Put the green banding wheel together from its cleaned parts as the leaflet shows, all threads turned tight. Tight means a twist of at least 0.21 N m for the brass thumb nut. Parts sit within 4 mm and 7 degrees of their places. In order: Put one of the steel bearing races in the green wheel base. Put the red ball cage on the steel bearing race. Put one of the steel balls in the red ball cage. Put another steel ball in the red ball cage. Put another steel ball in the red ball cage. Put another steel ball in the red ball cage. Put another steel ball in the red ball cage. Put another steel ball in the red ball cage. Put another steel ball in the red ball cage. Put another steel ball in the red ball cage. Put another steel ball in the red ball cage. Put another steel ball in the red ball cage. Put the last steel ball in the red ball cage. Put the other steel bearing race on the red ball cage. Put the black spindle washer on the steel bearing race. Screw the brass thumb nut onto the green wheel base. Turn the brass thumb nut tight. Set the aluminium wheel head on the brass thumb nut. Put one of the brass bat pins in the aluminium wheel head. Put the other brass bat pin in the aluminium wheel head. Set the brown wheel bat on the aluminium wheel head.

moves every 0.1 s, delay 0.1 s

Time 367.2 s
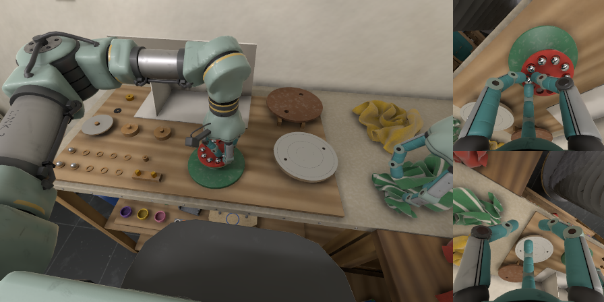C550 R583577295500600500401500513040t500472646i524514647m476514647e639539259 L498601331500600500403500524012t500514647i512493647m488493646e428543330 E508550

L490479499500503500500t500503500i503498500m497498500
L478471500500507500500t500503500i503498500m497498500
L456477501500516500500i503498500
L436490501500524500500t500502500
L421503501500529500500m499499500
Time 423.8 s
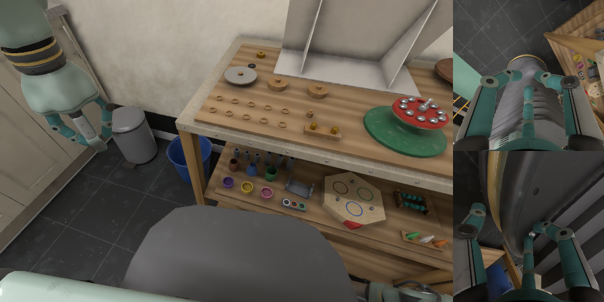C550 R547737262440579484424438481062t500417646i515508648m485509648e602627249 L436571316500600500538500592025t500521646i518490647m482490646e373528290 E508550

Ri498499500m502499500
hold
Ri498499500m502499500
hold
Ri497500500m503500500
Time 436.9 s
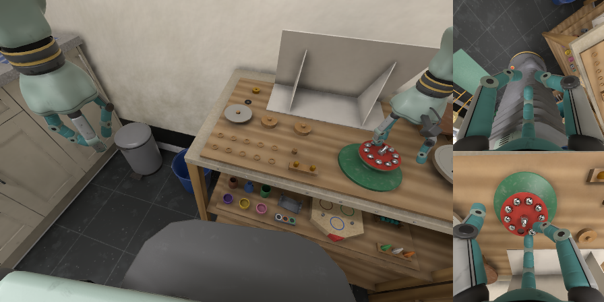C550 R602595339500600500434500575061t500417646i514509649m486509649e632553277 L436571316500600500538500592025t500521646i518490647m482490646e373528290 E508550

R485505494
R488506495
R492506496
R496506497
R498506498
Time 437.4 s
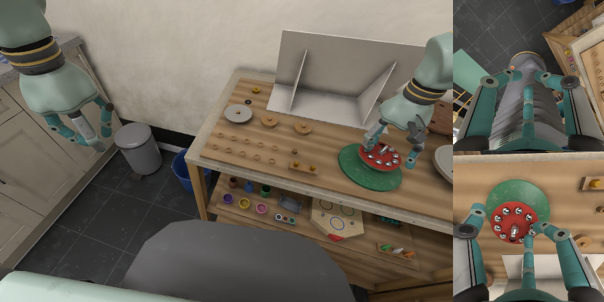C550 R598598337500600500434500575061t500417646i514509649m486509649e631555277 L436571316500600500538500592025t500521646i518490647m482490646e373528290 E508550

R500507499
R500506499
hold
hold
R500500499
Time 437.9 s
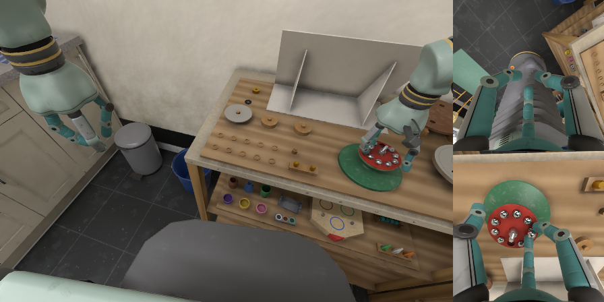C550 R598600337500600500434500575061t500417646i514508649m486508649e631557277 L436571316500600500538500592025t500521646i518490647m482490646e373528290 E508550

hold
hold
hold
hold
hold
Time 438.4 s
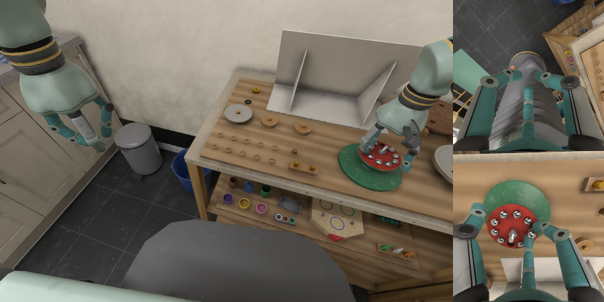C550 R598601337500600500434500575060t500417646i514508649m487508649e631557277 L436571316500600500538500592025t500521646i518490647m482490646e373528290 E508550

hold
R500497499
R500495499
R500493499
R500493499
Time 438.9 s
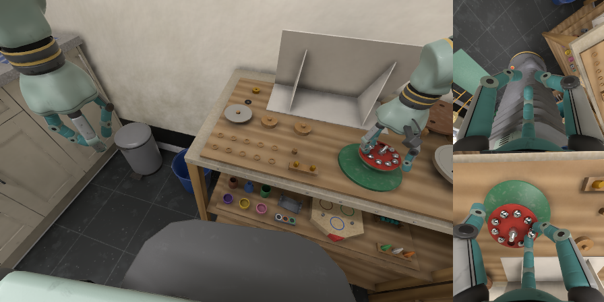C550 R598600337500600500434500575061t500417646i514508649m487508649e631557277 L436571316500600500538500592025t500521646i518490647m482490646e373528290 E508550

R500492499
R500493499
R500493499
R499494498
hold
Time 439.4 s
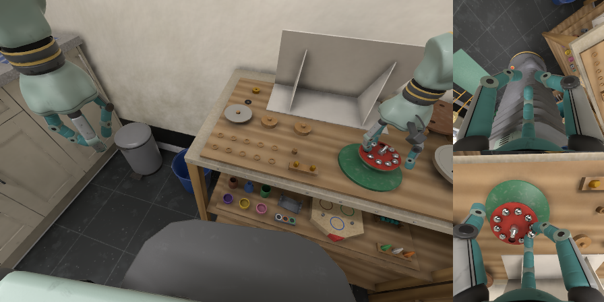C550 R598597337500600500434500575061t500417646i514508649m487508649e631555277 L436571316500600500538500592025t500521646i518490647m482490646e373528290 E508550

hold
R500498499
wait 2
R502499502
R503499504
R505499509
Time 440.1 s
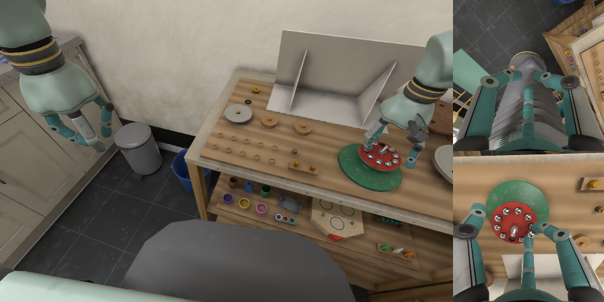C550 R598597338500600500434500575061t500417646i514508649m487508649e631555278 L436571316500600500538500592025t500521646i518490647m482490646e373528290 E508550

R507498511
R510498512
R512498511
R513499508
R515499506
